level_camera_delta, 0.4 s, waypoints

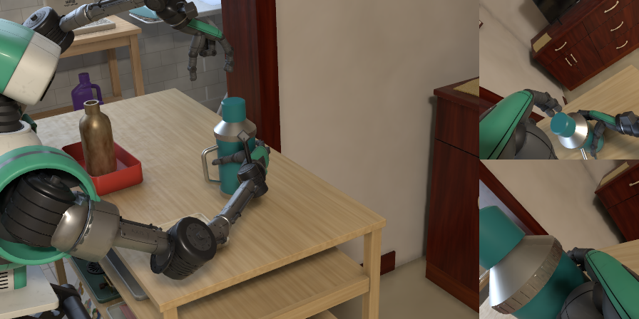R -51 721 1576, -61 21 76, 78 -1 63, 96, tips 13 -24 117, 21 118 118, 4 114 121, -13 112 118, -27 107 100. L -94 464 1483, 0 100 0, -83 0 -56, 80, tips 15 1 124, 23 -94 125, 6 -95 125, -10 -40 66, -22 -39 60. Base. Camera 834, -3 42 90, 100 6 0

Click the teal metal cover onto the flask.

R503497496500500500500t500500499i500498501m500501499r500503498l500505496 L500500500500500500501t500500500i500500500m500500500r500500499l500500500 B500500500
